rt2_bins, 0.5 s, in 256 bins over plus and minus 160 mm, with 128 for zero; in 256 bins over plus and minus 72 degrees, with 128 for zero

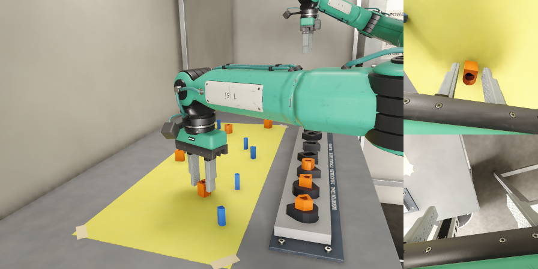R 480 -344 267, 0 0 -100, 0 -100 0, 110. L 582 470 31, 0 0 -100, 94 -34 0, 36. Base. Camera 309 1012 326, 43 -86 -29, -90 -43 -5

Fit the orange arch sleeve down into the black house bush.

0 128 128 128 128 128 128 0 126 127 134 128 128 125 255 128 128 128
